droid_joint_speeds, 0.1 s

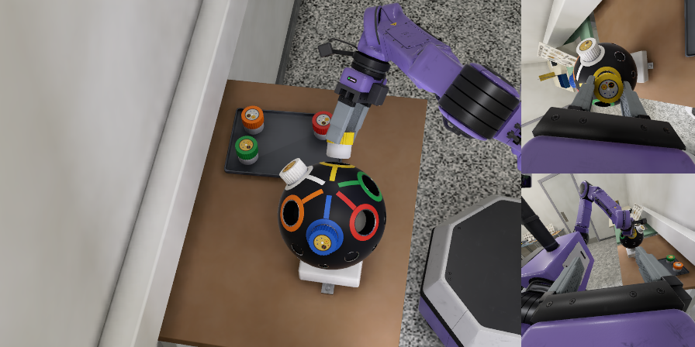R joints 152 90 53 114 23 -91 150, 358 -226 446, -13 98 -13, 99 11 -12, 94. L joints 153 25 41 122 -39 -115 -100, 435 257 268, 23 70 -67, -31 -60 -74, 47. Torso joints 762. Base. Camera 229 1130 1585, 21 -49 -85, -96 -26 -9

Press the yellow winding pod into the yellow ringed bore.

[0.00, 0.01, 0.00, 0.00, 0.00, -0.01, 0.01, 0.00, 0.01, -0.01, 0.01, 0.00, 0.01, 0.00, 0.01, 0.61, 0.000, 0.000, 0.000, 0.00]
